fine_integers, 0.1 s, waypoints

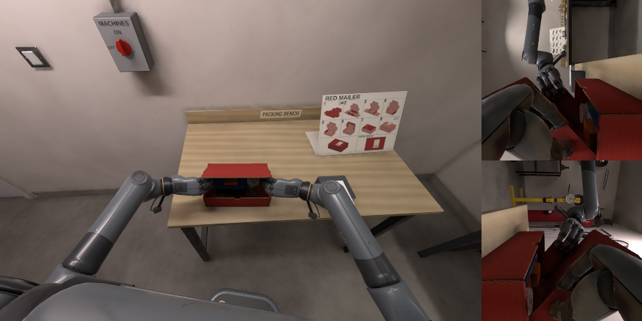R 527 -38 123, 67 52 -53, -39 85 34, 2, tips 16 36 124, 24 53 124, 6 54 123, -13 56 120. L 495 196 124, 75 -37 -55, 24 93 -29, 0, tips 17 -37 123, 24 -55 124, 6 -53 124, -13 -52 120. Base. Head 8 50. Camera 125 11 722, 64 9 -76, 14 -99 0
52737,-3814,12281,-2616,21801,6234,166,1635,3570,12387,2405,5334,12436,560,5439,12340,-1337,5578,12047,49479,19564,12430,1078,21908,-4646,26,1659,-3736,12268,2421,-5499,12426,560,-5324,12388,-1299,-5160,12032,0,0,0,1399,8714

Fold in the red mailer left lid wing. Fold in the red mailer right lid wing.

52850,-3810,12245,-2578,21824,6273,645,1622,3300,12387,2408,5609,12426,560,5746,12337,-1342,5839,12062,49572,19580,12285,1055,21952,-4696,0,1998,-4618,11989,2398,-5037,12262,560,-5167,12288,-1297,-4689,11808,3,0,-5,1368,8714
